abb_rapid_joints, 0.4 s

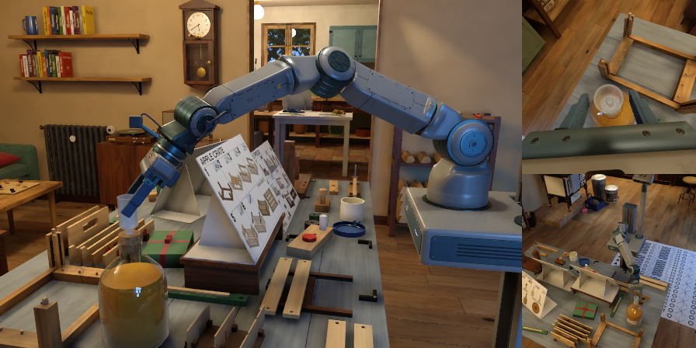R joints -12 60 38 59 127 -33 -152, 775 403 299, 55 33 -77, 51 -86 -1, 60. Torso joints 603. Camera 344 1156 563, 20 -95 -23, -98 -21 0
MoveAbsJ [-12.5,59.5,37.9,59.3,127.2,-33.3,-152.0], vmax, fine, tool0;
g_MoveTo 59.7;
Set_torso [602.7];

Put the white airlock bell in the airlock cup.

MoveAbsJ [-9.4,50.8,37.4,70.2,127.8,-31.7,-147.4], vmax, fine, tool0;
